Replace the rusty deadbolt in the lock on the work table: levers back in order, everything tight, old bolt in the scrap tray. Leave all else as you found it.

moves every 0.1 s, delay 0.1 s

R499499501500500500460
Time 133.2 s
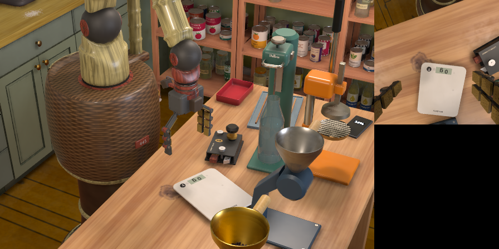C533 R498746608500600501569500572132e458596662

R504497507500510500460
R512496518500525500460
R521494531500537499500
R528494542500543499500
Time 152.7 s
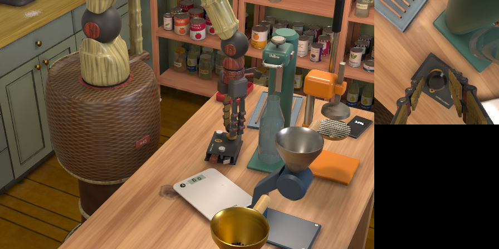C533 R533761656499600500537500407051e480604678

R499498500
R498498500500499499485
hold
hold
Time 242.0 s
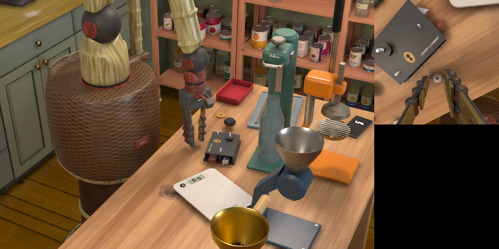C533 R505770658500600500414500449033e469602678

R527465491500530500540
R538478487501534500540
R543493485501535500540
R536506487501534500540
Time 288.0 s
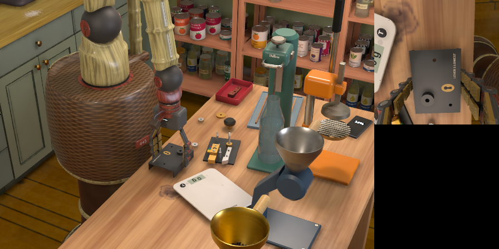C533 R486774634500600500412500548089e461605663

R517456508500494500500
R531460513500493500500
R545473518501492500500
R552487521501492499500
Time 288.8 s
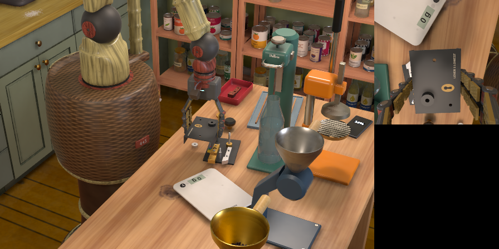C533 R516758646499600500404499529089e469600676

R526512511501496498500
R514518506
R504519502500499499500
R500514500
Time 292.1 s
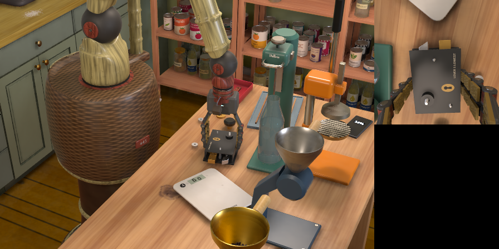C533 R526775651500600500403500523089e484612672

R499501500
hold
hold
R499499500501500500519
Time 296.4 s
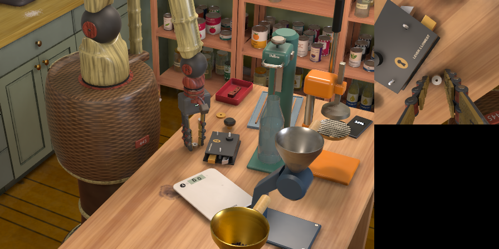C533 R504778658500600501409501459031e475609674

hold
hold
hold
hold
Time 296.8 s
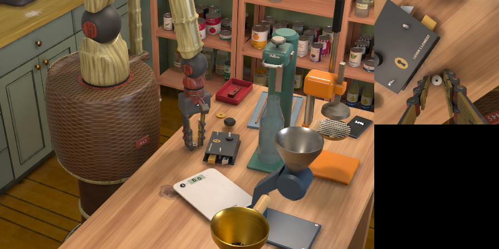C533 R504778658500600501409500459020e475609674

hold
hold
hold
hold
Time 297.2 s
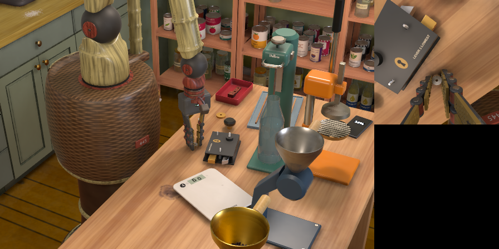C533 R504778658500600501409500459018e475609674

hold
R499498500500500500504
hold
hold
R498499500
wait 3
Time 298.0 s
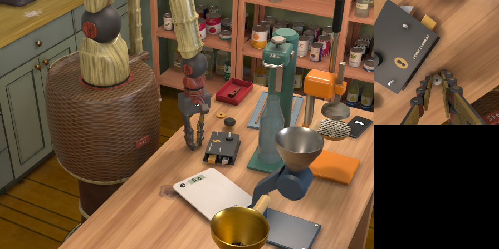C533 R504778658500600501409500459018e475609674

R499494500
R499487500
R500477499500497499500
R503469496500495500500
R510464489500492500500
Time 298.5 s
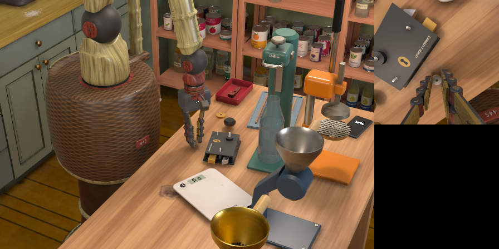C533 R504772658501600501410501456018e469604677

R519465481500490500500
R526476475500488500500
R528488473500487501500
R526498474500487500500
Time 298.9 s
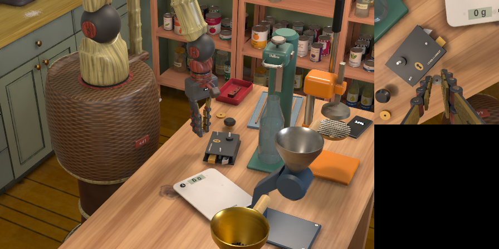C533 R513760650500600501417501444018e468601676

R523501477499488499500
R518504482499490499500
R513505487499492500500
R507508492500495500500
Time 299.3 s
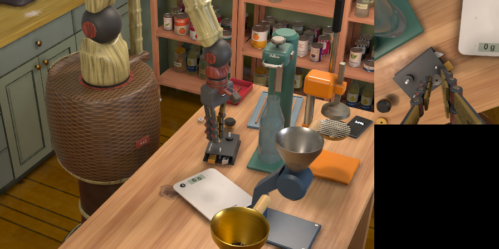C533 R522762641500600501427501431018e474605671

R503508496
R500505499
hold
hold
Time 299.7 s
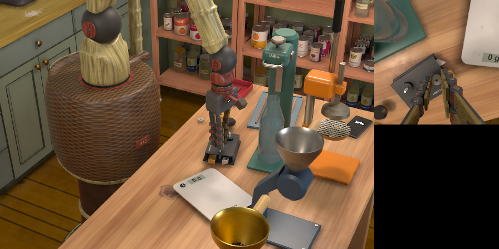C533 R524765639500600501430501429018e477606669

hold
hold
R499501500
R498502500
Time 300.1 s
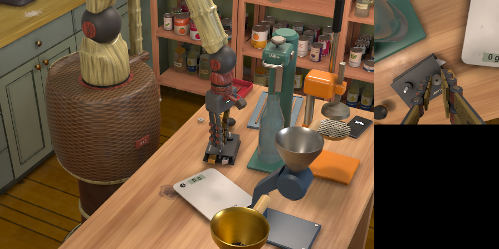C533 R524765640500600501429501429018e477607669

R498503500
R499503500
R499504500
R499504500
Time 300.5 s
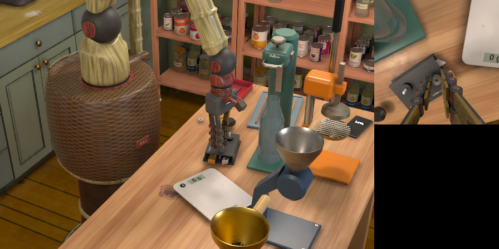C533 R524767640500600501429501429018e478608668

R499503500
R499503500
hold
hold
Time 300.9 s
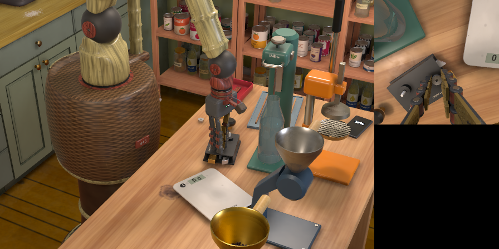C533 R524769640500600501429501429018e479609668

hold
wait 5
R498499500500523499500
R498499500500546499500
R498499500500559500500
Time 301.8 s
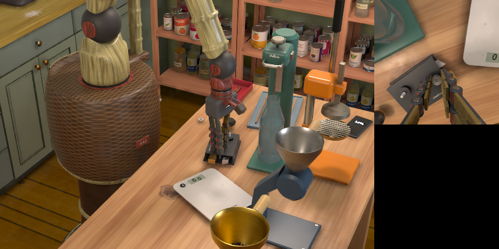C533 R524769640501600501417501445018e479609668

R498500500501559500500
R498500500501559500500
R498500500500559500500
R498500500500560500500
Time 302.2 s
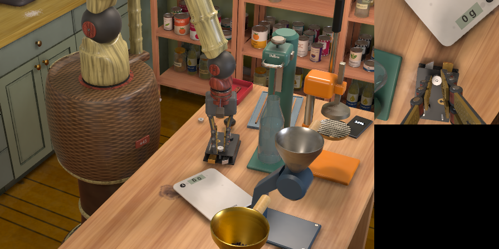C533 R524769639501600500403501524018e479609668

R498500501500560500500
R498500501501560499500
R498500501501559499500
R498500501501559499500
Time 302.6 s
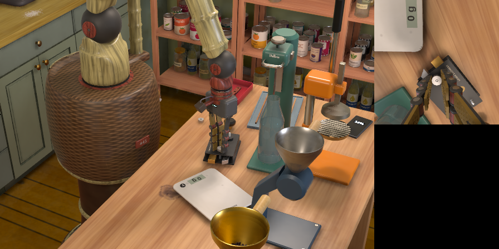C533 R524769639501600499453501589018e479609668

R498500501500560500500
R498500501501560500500
R498500501501559500500
R498500501501559500500
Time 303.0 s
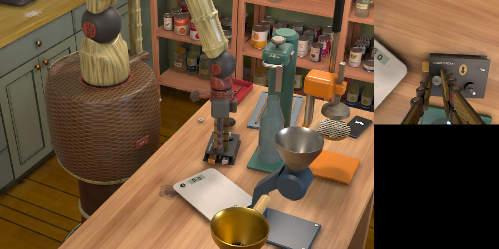C533 R524769639500600499535501594018e479609668

R498499501501559499500
R498500502501560499500
R499500502500560499500
R499499501501560500500
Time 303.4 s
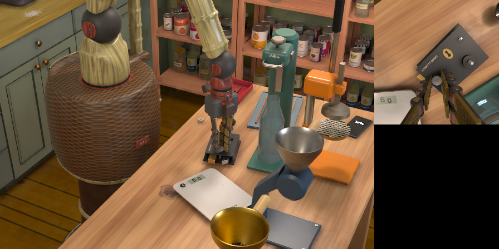C533 R523769639500600499593501537018e479609668

R499499501501559500500
R499499501501559499500
R499499501500559499500
R499499500500560499500
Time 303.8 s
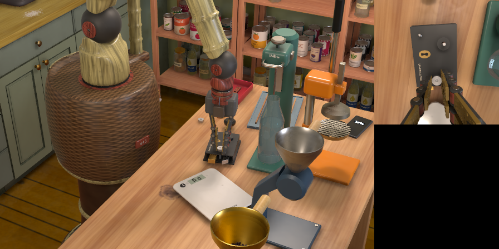C533 R523769640499600500590501456018e479609668

R499499500500560500500
R499499500500559500500
R499499500500559499500
R499499500500559499500
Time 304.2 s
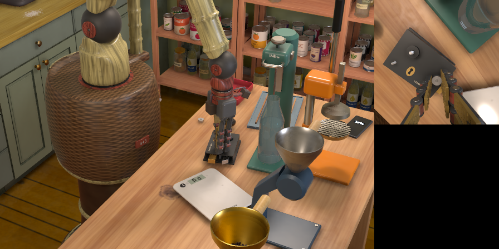C533 R524769640499600500528501404018e479609668

R499499500500556499500
R499499500500536500500
R499499500500515500500
hold
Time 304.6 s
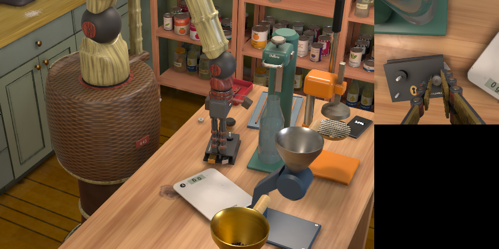C533 R524769640500600501466500406018e479609668

hold
R498499500500500500511
hold
hold
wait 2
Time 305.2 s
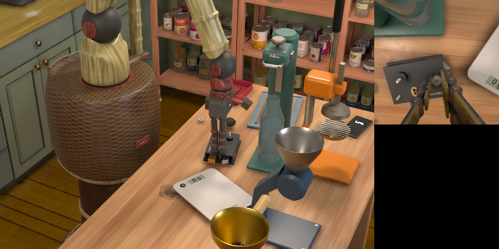C533 R524769640500600501465500406020e479609668

R499499500
hold
hold
R499498500500496499500
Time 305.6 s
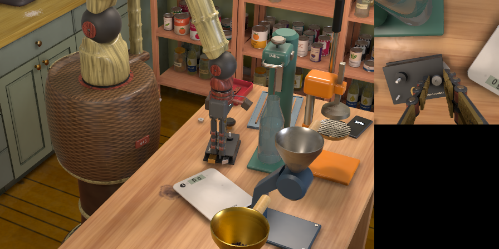C533 R524769640499600501465500406029e479609668

R499498500500477499500
R498498499500455500500
R498499499500443501500
R499499500500441500500
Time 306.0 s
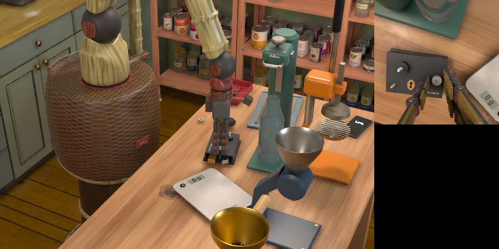C533 R523769639499600501516501401029e479609668

R499498500500441500500
R498498500500441500500
R498498500500440500500
R499498500500440500500
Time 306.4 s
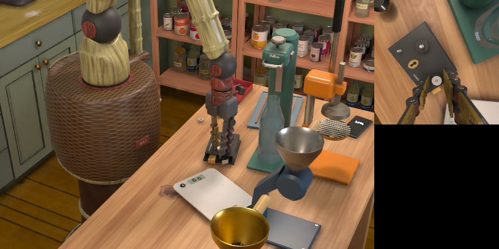C533 R523769640499600500584501445029e479609668

R499498500499441500500
R499498500499441500500
R498499500500440500500
R499498500500440500500
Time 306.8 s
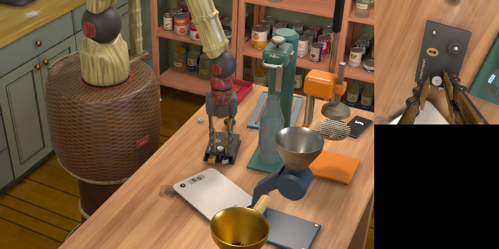C533 R524769640500600499597501526029e479609668

R498498500500441500500
R499498500500441500500
R499499500500441501500
R499499500499440500500
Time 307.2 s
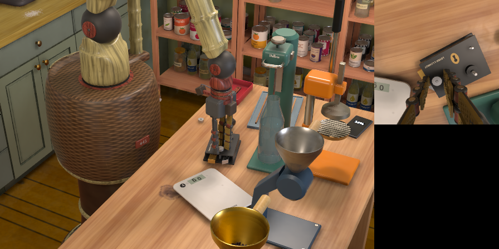C533 R523769640500600500546500589029e479609668

R499498500499440500500
R498498500500441500500
R498498500500441500500
R498498500500441500500
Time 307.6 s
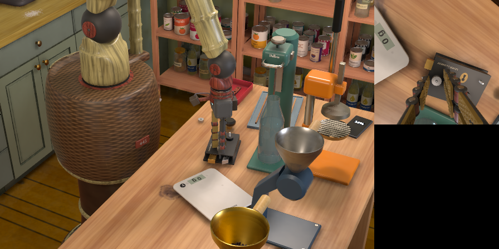C533 R523769640500600500465500594029e479609668

R499498500499440500500
R499498500499440500500
R499498500500441500500
R499498500500441500500
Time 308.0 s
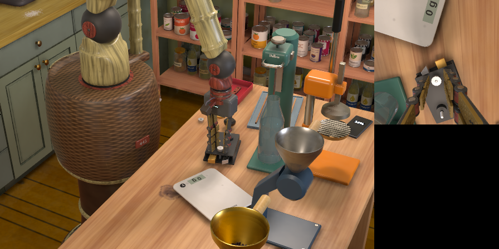C533 R523769640501600500407501536029e479609668

R499498499500441500500
R498499500499440500500
R498499500499440500500
R498498500500444500500
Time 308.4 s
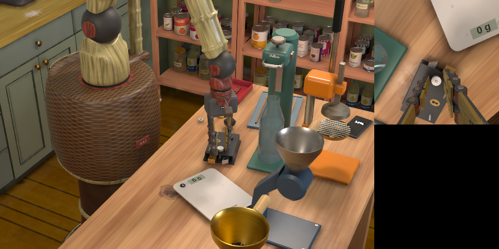C533 R523769639500600500411501455029e479609668

R499498500500464500500
hold
R499499500500498500500
R499498500500500500482
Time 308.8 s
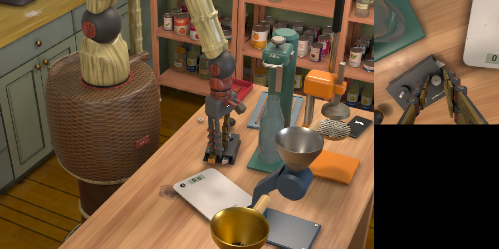C533 R523769639500600501430501429029e479609668

hold
hold
hold
hold
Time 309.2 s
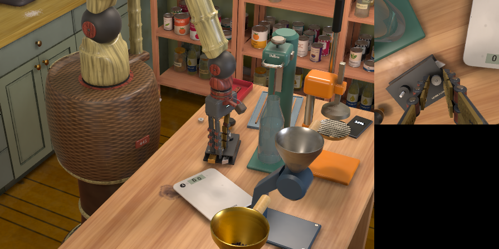C533 R524769639500600501430500429022e479609668

hold
hold
hold
R498499500500504500500
